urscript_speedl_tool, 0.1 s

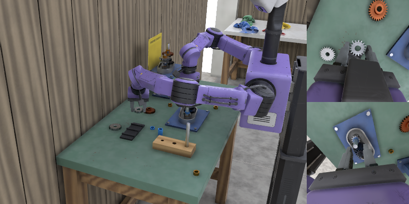R 173 666 1525, 0 100 0, -82 0 57, 31. L -55 727 1505, -1 93 38, 100 1 0, 46. Base. Camera 807, 1 42 91, 100 -2 0

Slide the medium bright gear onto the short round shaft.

speedl(in_tool([-0.004, 0.180, 0.037, 0.00, 0.01, 0.35]), a=5) # right
rq_move(158) # right
speedl(in_tool([-0.022, 0.229, -0.078, -0.06, 0.32, 0.16]), a=5) # left
rq_move(143) # left
set_base([0.000, 0.000, 0.00])
